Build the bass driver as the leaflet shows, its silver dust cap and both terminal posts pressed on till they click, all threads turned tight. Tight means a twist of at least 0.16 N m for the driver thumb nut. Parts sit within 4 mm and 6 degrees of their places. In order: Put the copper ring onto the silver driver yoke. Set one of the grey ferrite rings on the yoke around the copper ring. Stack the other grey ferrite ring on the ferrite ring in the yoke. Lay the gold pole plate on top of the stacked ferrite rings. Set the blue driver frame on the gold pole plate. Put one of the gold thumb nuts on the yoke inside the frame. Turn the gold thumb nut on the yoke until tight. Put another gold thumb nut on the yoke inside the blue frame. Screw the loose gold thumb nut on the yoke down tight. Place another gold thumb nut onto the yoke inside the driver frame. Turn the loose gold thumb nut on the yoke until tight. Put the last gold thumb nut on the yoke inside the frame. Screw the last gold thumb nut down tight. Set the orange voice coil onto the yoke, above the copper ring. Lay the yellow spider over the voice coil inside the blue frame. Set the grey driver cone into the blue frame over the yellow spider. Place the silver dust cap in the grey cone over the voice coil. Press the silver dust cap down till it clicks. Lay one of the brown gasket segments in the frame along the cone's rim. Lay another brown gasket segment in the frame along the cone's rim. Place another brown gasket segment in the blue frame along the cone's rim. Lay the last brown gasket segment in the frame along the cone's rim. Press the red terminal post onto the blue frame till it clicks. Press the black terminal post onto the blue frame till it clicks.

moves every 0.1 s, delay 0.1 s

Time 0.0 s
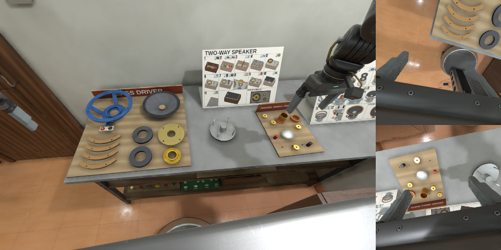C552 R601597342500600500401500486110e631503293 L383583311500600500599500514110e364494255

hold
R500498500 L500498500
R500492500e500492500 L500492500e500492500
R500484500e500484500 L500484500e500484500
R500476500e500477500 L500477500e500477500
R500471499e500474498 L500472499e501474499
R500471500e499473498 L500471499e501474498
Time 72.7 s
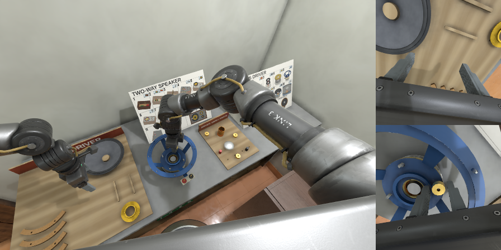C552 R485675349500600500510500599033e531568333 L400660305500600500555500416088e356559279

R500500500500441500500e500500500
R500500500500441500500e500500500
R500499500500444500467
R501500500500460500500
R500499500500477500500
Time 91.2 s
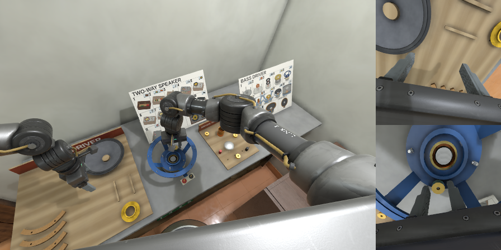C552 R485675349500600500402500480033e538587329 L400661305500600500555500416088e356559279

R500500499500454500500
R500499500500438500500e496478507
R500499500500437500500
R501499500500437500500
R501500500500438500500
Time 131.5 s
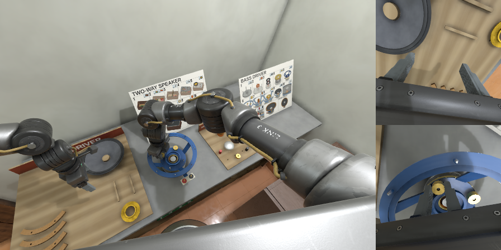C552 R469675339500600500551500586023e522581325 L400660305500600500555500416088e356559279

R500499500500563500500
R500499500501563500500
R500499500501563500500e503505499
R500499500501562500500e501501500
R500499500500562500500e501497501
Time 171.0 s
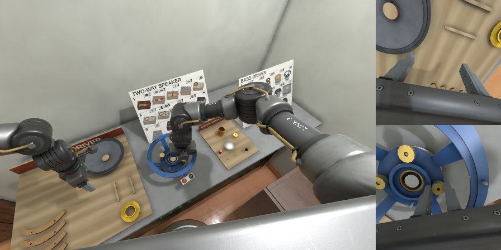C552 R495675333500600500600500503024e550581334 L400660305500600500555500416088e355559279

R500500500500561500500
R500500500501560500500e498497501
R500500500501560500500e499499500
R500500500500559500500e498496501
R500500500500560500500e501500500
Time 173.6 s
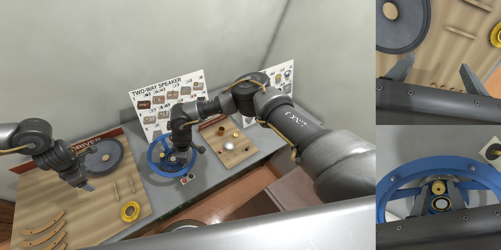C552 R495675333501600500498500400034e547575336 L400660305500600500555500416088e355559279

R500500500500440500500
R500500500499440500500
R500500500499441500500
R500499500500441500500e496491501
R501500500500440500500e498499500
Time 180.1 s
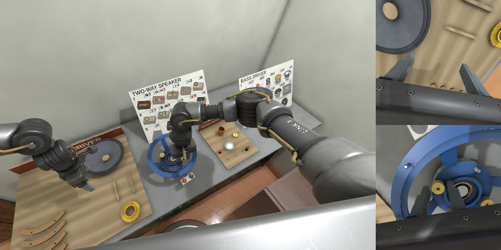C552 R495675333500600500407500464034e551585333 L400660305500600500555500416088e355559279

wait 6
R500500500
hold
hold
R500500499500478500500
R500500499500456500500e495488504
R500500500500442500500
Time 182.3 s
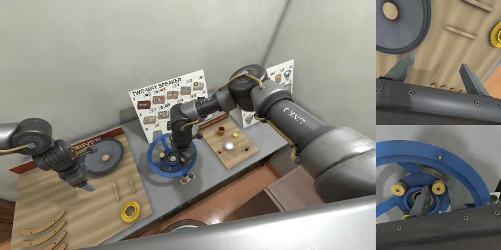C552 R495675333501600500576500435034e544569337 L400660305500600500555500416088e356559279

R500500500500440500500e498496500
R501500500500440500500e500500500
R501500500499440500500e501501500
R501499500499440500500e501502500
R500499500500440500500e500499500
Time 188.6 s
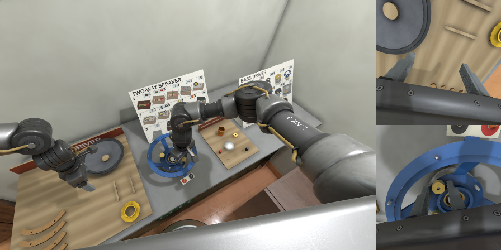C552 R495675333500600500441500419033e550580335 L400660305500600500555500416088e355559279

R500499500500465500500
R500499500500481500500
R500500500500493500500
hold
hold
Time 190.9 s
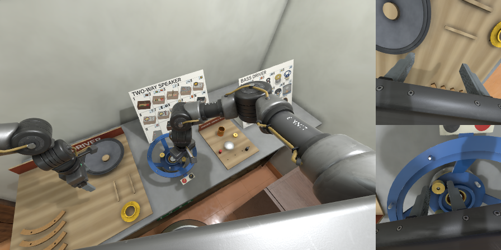C552 R495675333500600500428500431034e550581335 L400660305500600500555500416088e355559279

R501490500
R501479501e501481506
R505466503501498500500e505466510
R510457506500495500500e509455512
R522457511500491500500e520451512
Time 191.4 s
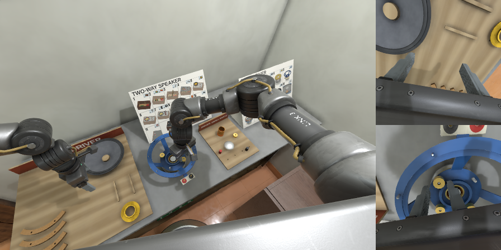C552 R496668334500600500428500430034e550574336 L400660305500600500555500416088e355559279

R533462518500487500503
R542475523500483500500
R546487526499481500500
R548498527499480500500
R548502528500480500500
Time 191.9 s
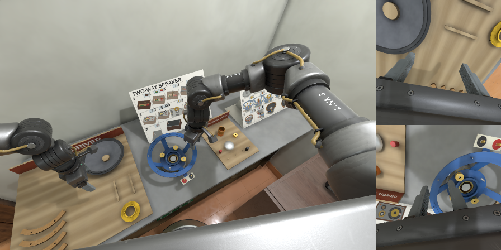C552 R511653342500600500446500416037e566557340 L400660305500600500555500416088e355559279

R548507527500480500500e536495497
R549511527500480499500e533495495
R548515527500480500500e529499495
R547519527500481500500
R546524526500481500500
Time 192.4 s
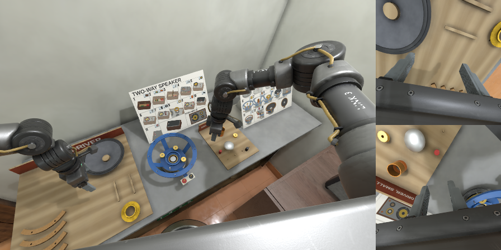C552 R535657355500600500476500403037e583555338 L400661305500600500555500416088e356559279

R544525525500481500500
R543527524501481500500
R543528524501482500500
R541528523501483500500
R537525522501485500500e505518496
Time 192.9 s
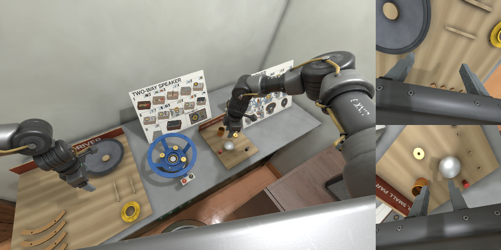C552 R556670367500600500507500400037e592561336 L400661305500600500555500416088e356559279

R530520517500488500500e502516497
R521513511500491500500e501511498
R510506505e500505499
R503502502
hold
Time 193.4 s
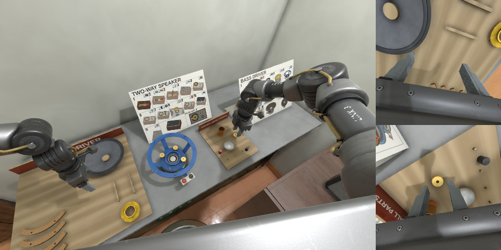C552 R569678374500600499525500403037e593567334 L400660305500600500555500416088e355559278

hold
hold
R500508500
R500516500
R500520500
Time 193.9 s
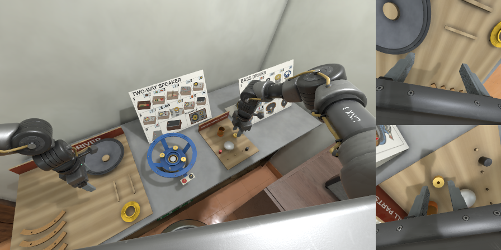C552 R569680375500600500525500403037e592568334 L400660305500600500555500416088e355559279

R499518501
R500512500e498513497
R500506500501500500463e502509497
Re503504498
R500500500
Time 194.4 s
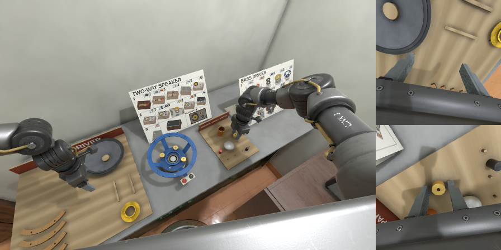C552 R569686375500600500525500403033e590575333 L400660305500600500555500416088e355559279

hold
hold
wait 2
R500491500
R498479499500499500500
R493464496500494500500
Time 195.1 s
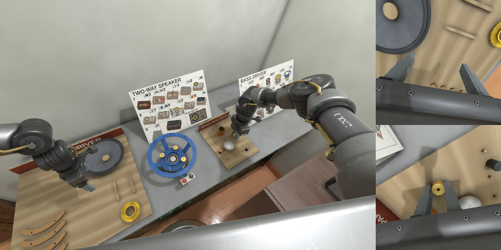C552 R569685375500600500525500403023e590574333 L400660305500600500555500416088e355559279

R485456490499488500500
R474456484499478500500
R464462478499470500500
R456471474500463499500
R453477473500461500500
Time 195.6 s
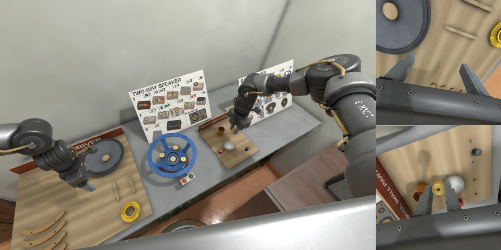C552 R560667370500600500549500413023e594560335 L400660305500600500555500416088e355559279

R452481472499460500500e473479509
R453482472499460500500
R452483472500460500500
R452485472500460500500
R452489472499460500500
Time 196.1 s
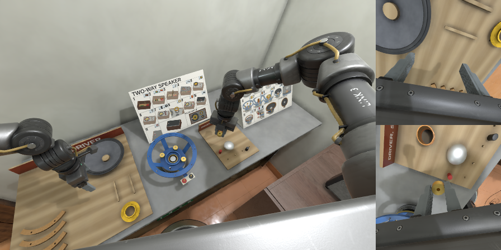C552 R537657357500600500592500462023e582550339 L400660305500600500555500416088e355559279

R453492472499461500500
R453495472499461500500e454492502
R453497472500461501500e453491500
R453500472500460501500
R453502472500460501500
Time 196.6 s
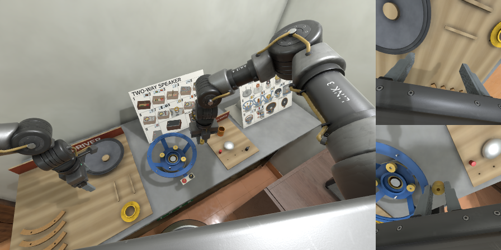C552 R514653343500600500596500527023e562545340 L400660305500600500555500416088e355559279

R453504472500460500500
R453506472500461500500
R452508472500461500500
R454512473500462500500e455516488
R462522477500468501500e469536490
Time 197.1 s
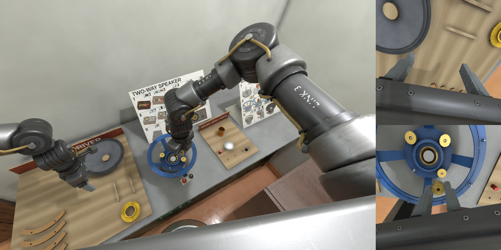C552 R491656330500600500559500581023e537546337 L400660305500600500555500416088e355559279

R472532483500476501500e481549491
R485533491500486501500e490544493
R494525497e497531495
R500515499e500518498
Re503508500
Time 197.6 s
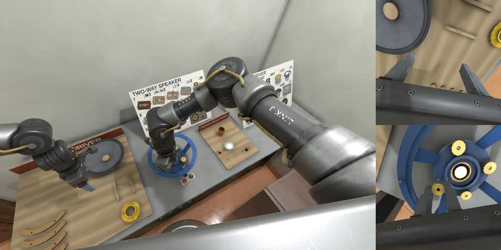C552 R479669323500600500527500596023e528564332 L400661305500600500555500416088e355559279

R500500500500500500500
hold
hold
R501500500
R501501500
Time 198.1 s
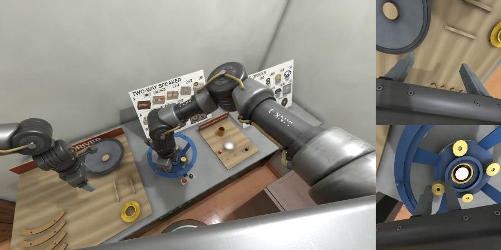C552 R479670323500600500527500596023e529566333 L400660305500600500555500416088e356559279

R501503500
R500505500
R500506500
R500507500
R500509500
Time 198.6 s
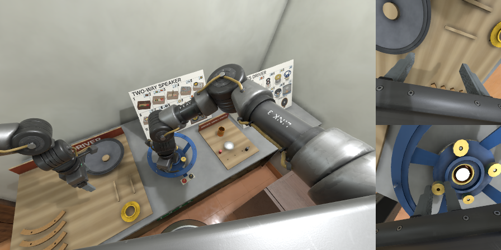C552 R479672323500600500527501596023e528567332 L400660305500600500555500416088e355559279

R500511500e501511498
Re501512498
R501504500
hold
hold
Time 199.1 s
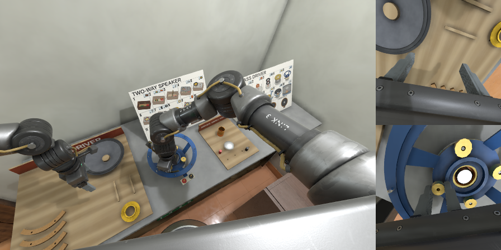C552 R479675323500600499527501596023e529571332 L400660305500600500555500416088e355559279

R500501500500522500500
R500501500500544500500
R500501500500558500500
R500501500500560500500
R500501500500561499500
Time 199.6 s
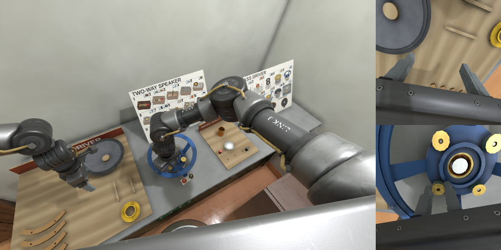C552 R479675323500600500573500568023e531575331 L400660305500600500555500416088e355559279

R500501500500561499500
R500501500500561500500e504514497
R500501500500560500500e502505499
R500501500500560500500e499499500
R501501500500560500500e500501500
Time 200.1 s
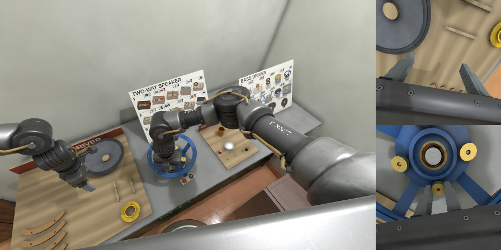C552 R479675323500600500597500476023e534582330 L400660305500600500555500416088e355559279

R501501500500560500500e500501500
R501501500500561500500e499504499
R501501500500560499500e500499500
R501501500500560500500e499501500
R501501500500560500500e499499500
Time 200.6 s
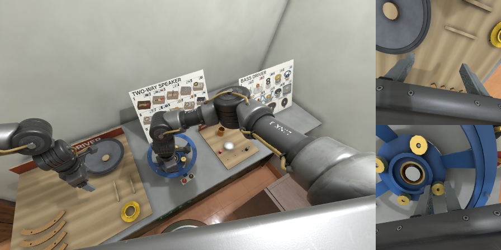C552 R479675323500600500532500405023e534582330 L400660305500600500555500416088e355559279

R500501500499560500500e499499500
R500501500499560500500e499501499
R500501500500560500500e500503499
R500501500500560500500e501503499
R500501500499556500510
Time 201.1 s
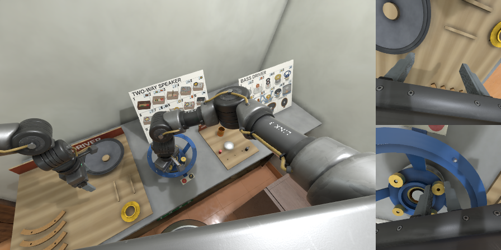C552 R479675323500600500438500422023e534582330 L400660305500600500555500416088e355559279

R500501500499541500500
R500501500500523500500
hold
R500500500500502500500
hold
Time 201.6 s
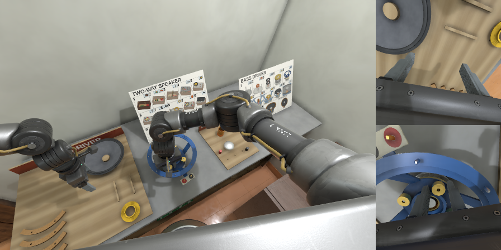C552 R479676323500600500408500460033e535585329 L400660305500600500555500416088e356559279

hold
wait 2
R500499500500477500500
R500499500500455500500e495486504
R500499499500441500500
R501500499500440500500
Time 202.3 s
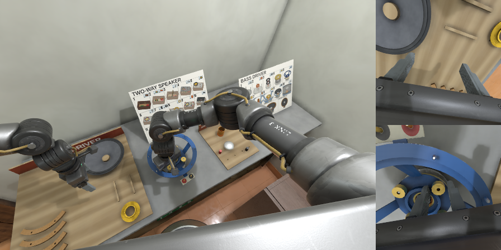C552 R479675323500600500429500430033e534582330 L400660305500600500555500416088e355559279

R501500500500439500500e493482503
R501500501500439500500
R500500500500439500500
R500500499499439500500
R500499500499439500500
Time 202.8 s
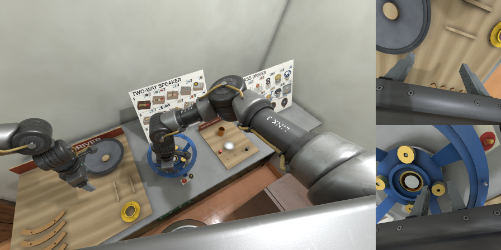C552 R479676323500600500522500402033e530574331 L400660305500600500555500416088e355559279

R500499500500439501500e498495501
R500499500500440501500e499500500
R501500500500439501500e501504500
R501500500500439500500e501500500
R500501500500440500500e500500500
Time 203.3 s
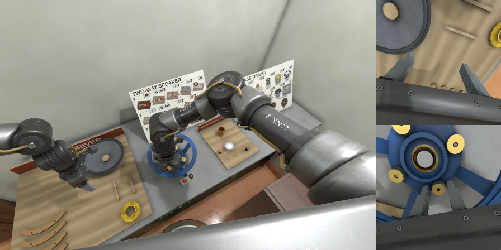C552 R479675323500600499594500467033e529571331 L400660305500600500555500416088e355559279

R500500500500439500500e500500500
R500499500500439500500e499498500
R500500500500439501500e499500500
R500500500500440501500e501502500
R500500500500440501500e500501500
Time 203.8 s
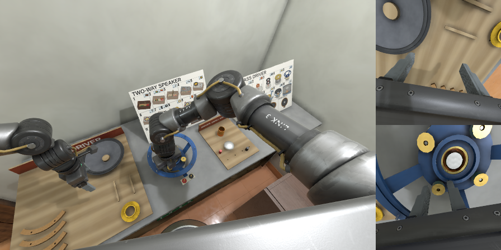C552 R479675323500600499578500562033e528571331 L400660305500600500555500416088e356559279

R500500500500439500500e500500500
R500500500500438500500e499499500
R500499500500439500500e500500500
R500499500500439500500e501500500
R501500499500440500500e501500500
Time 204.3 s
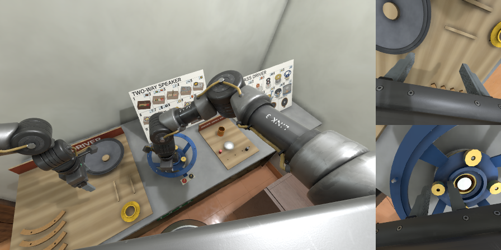C552 R479675323500600500489500599033e529571331 L400660305500600500555500416088e356559279

R501500500500439500500e500498500
R501500500500439500500e500499500
R500500500499439500500
R500500499499442500467
R499499500500459501500
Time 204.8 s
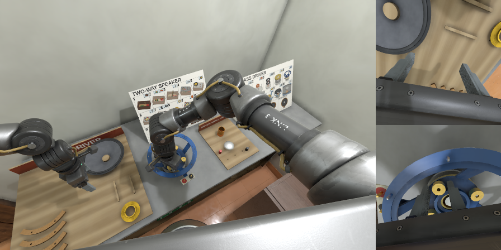C552 R479676323500600499410501544033e528570331 L400660305500600500555500416088e355559279

R500499500500478501500
R500500500500492500500
hold
hold
hold
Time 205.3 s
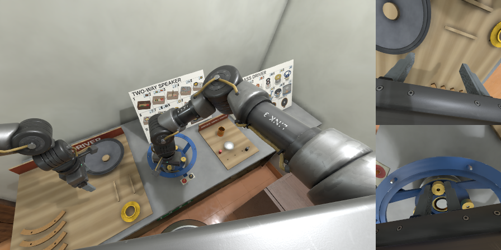C552 R479675323500600500401500516024e526567331 L400660305500600500555500416088e355559279

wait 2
R500500500500523500500
R500500500500545500500
R500500500500559500500
R500500500500560500500
R500500500500560500500
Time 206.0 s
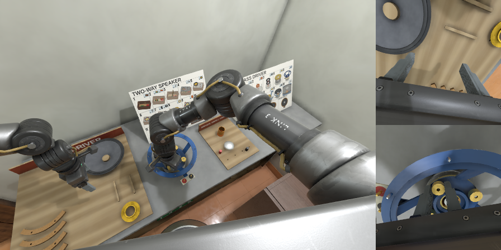C552 R479675323500600500419500559024e529571331 L400660305500600500555500416088e356559279

R500500500500560500500
R500500500500561500500
R500500500500561500500
R500500500500560500500e505512498
R500500500500559500500e503507499
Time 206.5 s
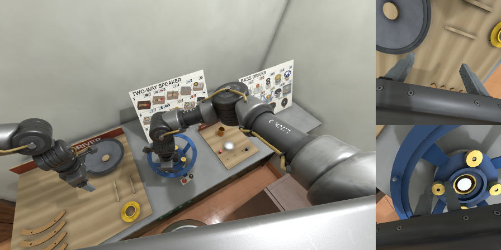C552 R479675323500600500506500600024e533580331 L400660305500600500555500416088e355559279

R500500500500560500500e500504499
R500500500500560500500e500503499
R500500500500560500500e499499500
R500500500500560500500e499499500
R500500500500560499500e499499500
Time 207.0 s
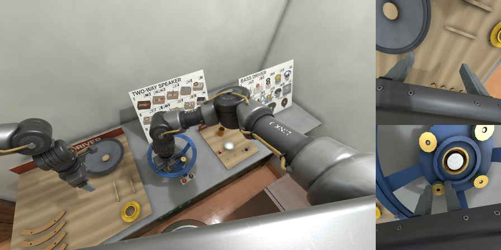C552 R479675323500600500587500549024e534582330 L400660305500600500555500416088e355559279

R500500500500560500500e499499500
R500500500500561500500e500500500
R500500500500560500500e500500500
R500500500500560500500e501501500
R500500500499561500500e500500500
